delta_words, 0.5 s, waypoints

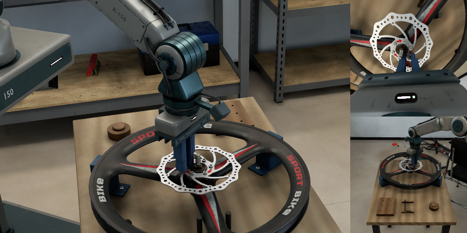R -11 637 921, 0 100 1, -60 0 -80, 12. Camera 745, -2 50 86, 100 5 0

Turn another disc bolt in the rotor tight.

R left 2 up 33 away 1 tipaway 0 open 40
